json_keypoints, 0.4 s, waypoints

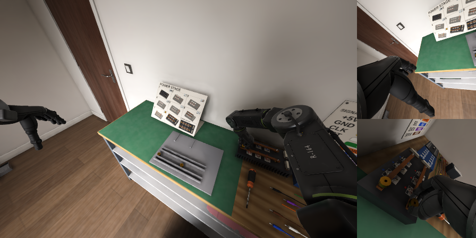R 519 -450 83, -1 0 -100, -62 -79 1, 13, tips 12 27 104, 21 52 105, 4 52 105, -9 36 47, -18 35 43. L 425 331 404, 0 0 -100, -100 0 0, 81, tips 13 10 103, 18 -89 104, 3 -90 105, -11 -90 102, -24 -88 86. Base. Camera 138 -11 664, 75 -10 -65, -13 -99 0
{"right": {"points": [520.2, -450.5, 203.1, 528.8, -437.6, 83.0, 508.6, -463.3, 83.3], "thumb": [12.2, 26.5, 104.0], "index": [20.9, 51.6, 105.5], "middle": [4.4, 51.9, 105.5], "ring": [-8.7, 35.5, 47.1], "little": [-18.2, 35.0, 42.8]}, "left": {"points": [425.3, 331.4, 524.1, 374.7, 331.3, 404.2, 475.3, 331.3, 404.0], "thumb": [12.6, 10.4, 103.3], "index": [17.7, -89.0, 104.3], "middle": [3.3, -89.5, 105.3], "ring": [-10.5, -90.1, 102.1], "little": [-23.7, -87.9, 85.7]}, "base": [0.0, 0.0, 0.000]}

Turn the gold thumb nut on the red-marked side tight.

{"right": {"points": [520.1, -450.3, 204.0, 523.7, -433.0, 83.9, 514.1, -469.1, 84.2], "thumb": [11.9, 23.5, 104.4], "index": [21.1, 54.6, 105.8], "middle": [4.3, 54.8, 105.9], "ring": [-8.9, 35.7, 46.9], "little": [-17.8, 35.0, 42.7]}, "left": {"points": [425.4, 331.8, 523.8, 374.8, 331.7, 403.9, 475.4, 331.7, 403.8]}}
